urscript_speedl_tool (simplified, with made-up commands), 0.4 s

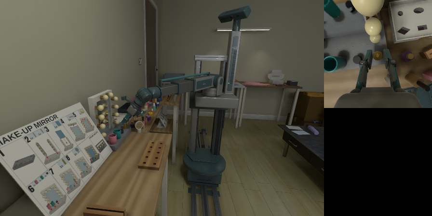R -235 406 1030, -58 79 17, 27 -1 96, 29. Base. Camera 492, 0 29 96, 100 -1 0

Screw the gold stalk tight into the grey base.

speedl(in_tool([0.001, 0.001, -0.002, 0.97, 0.00, -1.26]), a=5)
rq_move(179)
set_base([0.000, 0.000, 0.000])
